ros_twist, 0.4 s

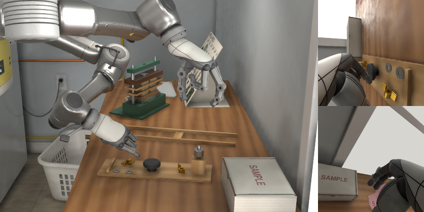R 703 -298 301, 0 0 -100, 86 -51 0, 66, tips 12 10 134, 26 92 136, 7 92 135, -11 44 71. L 508 -61 57, 41 57 -71, -79 61 2, 35, tips 13 -15 134, 16 -85 135, 7 -47 80, -11 -44 71. Base. Camera 602 -1417 639, 0 95 -31, 100 0 0

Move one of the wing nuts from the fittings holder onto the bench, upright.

right_twist: {linear: {x: 0.000, y: 0.000, z: 0.000}, angular: {x: 0.00, y: 0.00, z: 0.00}}
right_gripper: {position: 0.066}
right_thumb: {thumb_x: 0.000, thumb_y: 0.000, thumb_z: 0.000}
right_index: {index_x: 0.000, index_y: 0.000, index_z: 0.000}
right_middle: {middle_x: 0.000, middle_y: 0.000, middle_z: 0.000}
right_ring: {ring_x: 0.000, ring_y: 0.000, ring_z: 0.000}
left_twist: {linear: {x: -0.001, y: 0.001, z: -0.033}, angular: {x: 0.05, y: -0.16, z: 0.27}}
left_gripper: {position: 0.035}
left_thumb: {thumb_x: 0.000, thumb_y: 0.000, thumb_z: 0.000}
left_index: {index_x: 0.000, index_y: 0.000, index_z: 0.000}
left_middle: {middle_x: 0.000, middle_y: 0.000, middle_z: 0.000}
left_ring: {ring_x: 0.000, ring_y: 0.000, ring_z: 0.000}
cmd_vel: {linear: {x: 0.000, y: 0.000}, angular: {z: 0.000}}
